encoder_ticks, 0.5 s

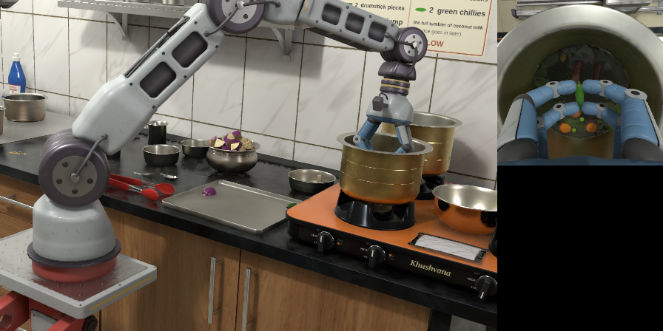R joints 42 37 68 -8 83 -130, 750 -439 180, -20 0 -98, 1 100 0, 7, tips 18 -12 130, 18 11 130, -18 9 130, -18 -9 131. Torso joints 336. Camera -476 -845 509, 83 49 -27, 53 -85 6
2520,2472,2827,1958,2994,574,7,18,-12,130,18,11,130,-18,9,130,-18,-9,131,336

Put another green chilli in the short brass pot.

2520,2464,2813,1958,3015,572,15,18,-17,130,18,16,130,-18,14,130,-18,-14,130,336
